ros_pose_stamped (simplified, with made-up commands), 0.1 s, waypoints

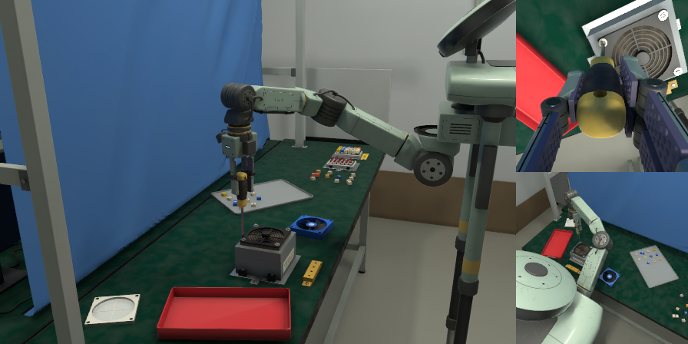R 721 324 266, 0 -1 -100, -43 -90 0, 30. Base. Camera 257 1463 712, 32 -89 -31, -94 -33 -2
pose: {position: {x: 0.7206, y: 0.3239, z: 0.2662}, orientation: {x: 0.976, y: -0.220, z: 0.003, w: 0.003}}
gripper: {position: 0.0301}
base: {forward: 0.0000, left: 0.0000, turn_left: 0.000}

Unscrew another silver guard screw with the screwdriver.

pose: {position: {x: 0.7200, y: 0.3238, z: 0.2642}, orientation: {x: 0.966, y: 0.260, z: 0.002, w: 0.002}}
gripper: {position: 0.0213}
base: {forward: -0.0002, left: 0.0002, turn_left: 0.000}
